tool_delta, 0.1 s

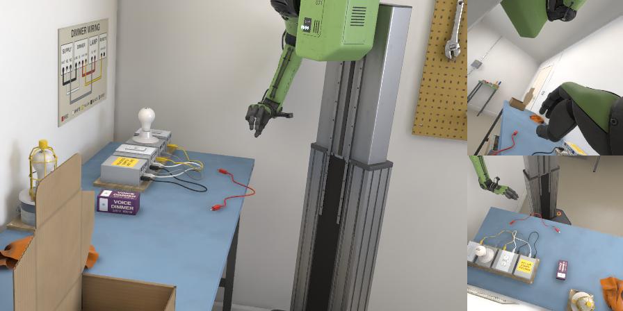R 121 524 1997, -22 62 -76, -32 -78 -54, 22, tips 15 28 124, 24 65 125, 6 65 125, -10 40 66. Base. Camera 701, 3 30 95, 100 -9 0

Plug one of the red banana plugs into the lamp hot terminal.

R500500500500500500501t500500500i500499500m500500500r500500499 B500500548
